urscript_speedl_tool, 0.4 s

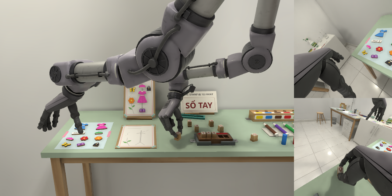R 112 419 866, 31 91 -28, -83 12 -55, 6, tips 13 31 124, 22 60 125, 5 44 67, -11 40 59, -27 38 54. L -278 327 728, 0 100 0, 93 0 -37, 96, tips 15 12 123, 26 -105 124, 5 -106 125, -16 -106 122, -40 -102 103. Base. Camera 477, -1 30 95, 100 2 0

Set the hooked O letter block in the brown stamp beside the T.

speedl(in_tool([0.084, -0.167, -0.003, 0.26, -0.08, -0.60]), a=5) # right
rq_move(255) # right
set_thumb([0.000, 0.000, 0.000]) # right
set_index([0.000, 0.000, 0.000]) # right
set_middle([0.000, 0.000, -0.003]) # right
set_ring([0.000, 0.000, 0.000]) # right
set_little([0.000, 0.000, 0.000]) # right
speedl(in_tool([0.000, 0.000, 0.000, 0.00, 0.00, 0.00]), a=5) # left
rq_move(0) # left
set_thumb([0.000, 0.000, 0.000]) # left
set_index([0.000, 0.000, 0.000]) # left
set_middle([0.000, 0.000, 0.000]) # left
set_ring([0.000, 0.000, 0.000]) # left
set_little([0.000, 0.000, 0.000]) # left
set_base([0.000, 0.000, 0.000])
